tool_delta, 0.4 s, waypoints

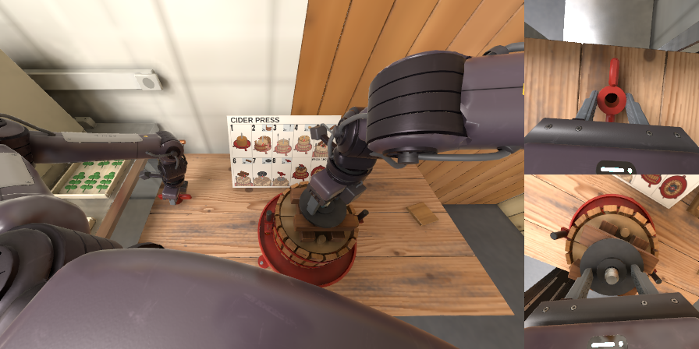R 147 373 187, 0 100 0, 86 0 51, 66. L -354 632 341, -34 94 0, 0 0 100, 46. Base. Camera 1381, 0 81 58, 100 0 0

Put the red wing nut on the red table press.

R492514457500502501484 L506500451498500505490 B500500500
